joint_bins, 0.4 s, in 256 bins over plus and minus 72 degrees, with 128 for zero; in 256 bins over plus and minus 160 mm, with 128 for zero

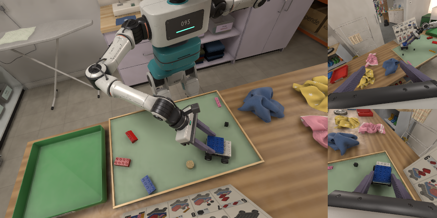R joints 85 47 -89 83 -77 45 -24, 641 -152 90, 43 55 -71, 79 -61 1, 62. L joints -11 81 82 121 -66 98 4, 334 368 409, 76 -34 -55, -48 -87 -13, 128. Torso joints 323. Base. Camera 815 -379 674, -57 18 -80, 41 91 -9

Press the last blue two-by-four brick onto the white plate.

129 128 128 128 128 129 129 154 128 128 128 128 128 128 128 255 128 128 128 128
